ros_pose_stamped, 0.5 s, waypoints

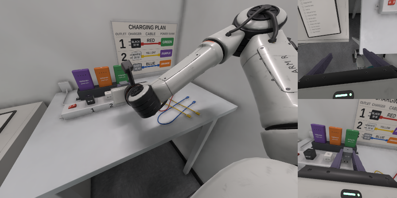R 558 -170 82, 95 -11 -28, -12 -99 0, 34. L 401 280 135, 0 0 -100, 0 -100 0, 128. Base. Head -32 34. Camera 145 -47 290, 70 -44 -56, -53 -85 0
right_pose: {position: {x: 0.5583, y: -0.1696, z: 0.0818}, orientation: {x: 0.798, y: -0.048, z: 0.599, w: 0.036}}
right_gripper: {position: 0.0342}
left_pose: {position: {x: 0.4005, y: 0.2805, z: 0.1349}, orientation: {x: 1.000, y: 0.000, z: 0.001, w: 0.000}}
left_gripper: {position: 0.1280}
base: {forward: 0.0000, left: 0.0000, turn_left: 0.000}
head: {pan: -0.559, tilt: 0.594}

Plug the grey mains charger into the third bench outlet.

right_pose: {position: {x: 0.5579, y: -0.1703, z: 0.0729}, orientation: {x: 0.798, y: -0.049, z: 0.600, w: 0.036}}
right_gripper: {position: 0.0004}
left_pose: {position: {x: 0.4004, y: 0.2804, z: 0.1352}, orientation: {x: 1.000, y: 0.000, z: 0.001, w: 0.000}}
